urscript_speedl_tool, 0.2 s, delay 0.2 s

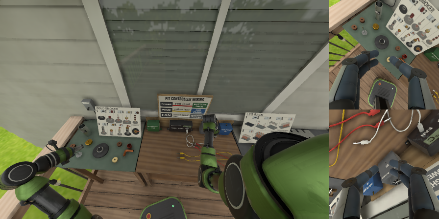R 369 804 499, 7 93 37, -69 -22 69, 24, tips 0 -21 145, 12 20 147, -12 20 147. L -490 593 253, -25 82 52, 81 -12 57, 23, tips 0 20 145, 12 -20 147, -12 -20 147. Base. Head -17 46. Camera 973, 0 72 69, 100 0 0

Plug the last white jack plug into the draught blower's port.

speedl(in_tool([0.011, -0.033, 0.024, -0.07, -0.26, 0.69]), a=5) # right
rq_move(207) # right
set_thumb([0.000, 0.000, 0.000]) # right
set_index([0.000, 0.000, 0.000]) # right
set_middle([0.000, 0.000, 0.000]) # right
speedl(in_tool([0.000, 0.000, 0.000, 0.00, 0.00, 0.00]), a=5) # left
rq_move(208) # left
set_thumb([0.000, 0.000, 0.000]) # left
set_index([0.000, 0.000, 0.000]) # left
set_middle([0.000, 0.000, 0.000]) # left
set_base([0.000, 0.000, 0.00])
set_head([0.00, 0.00])
